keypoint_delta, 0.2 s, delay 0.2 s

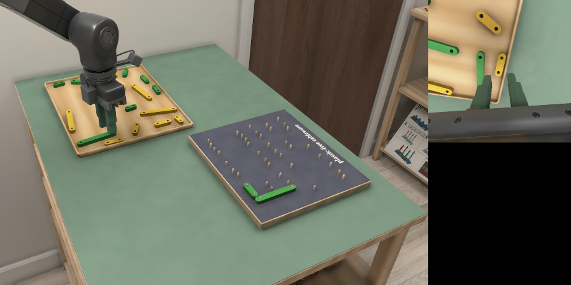R -229 590 864, 1 100 0, 69 -1 -72, 24. Base. Camera 654, 2 59 81, 100 -3 0

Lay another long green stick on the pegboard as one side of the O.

R465514520502500505492501497
